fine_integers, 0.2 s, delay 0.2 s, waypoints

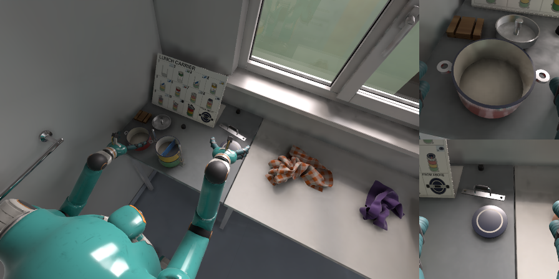R 579 -189 262, 81 9 -58, 11 -99 1, 126, tips 0 -75 145, 12 74 146, -12 74 147. L 482 291 89, 84 11 -53, 14 -99 1, 126, tips 0 75 145, 12 -73 147, -12 -73 146. Base. Camera 137 -285 997, 49 21 -85, 44 -90 4
57865,-18923,26154,-27442,-1585,-14243,12610,0,-7514,14522,1152,7395,14627,-1152,7412,14668,48243,29122,8891,-26929,-1943,-14915,12610,0,7459,14520,1151,-7256,14664,-1152,-7327,14647,0,0,0

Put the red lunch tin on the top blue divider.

57835,-18897,26139,-27446,-1585,-14235,12610,0,-7503,14528,1152,7385,14635,-1151,7402,14676,48737,28815,4157,-26954,-1957,-14892,12610,0,7508,14512,1152,-7292,14651,-1152,-7324,14651,50,38,-1
